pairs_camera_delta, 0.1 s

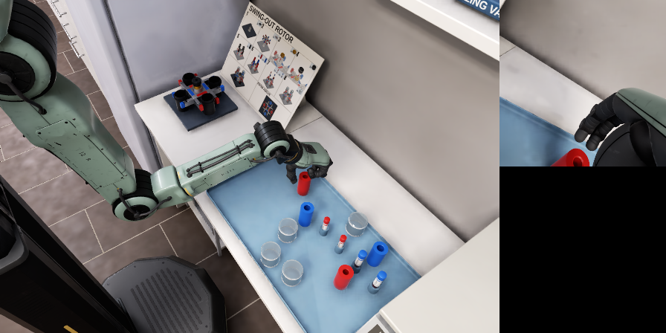R 162 23 1068, 3 61 79, 91 -33 23, 54, tips 20 20 149, 31 92 150, 8 92 150, -14 48 79. Base. Camera 949, -2 -62 -79

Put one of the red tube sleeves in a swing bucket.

position x=+1 y=+5 z=+7 rotation rx=+0.1 ry=+0.2 rz=-0.1 grip=-3 thumb thumb_x=+0 thumb_y=+3 thumb_z=-1 index index_x=+0 index_y=-2 index_z=+0 middle middle_x=+0 middle_y=-1 middle_z=+0 ring ring_x=+0 ring_y=+0 ring_z=-1 | base forward=+0 left=+0 turn_left=+0.0
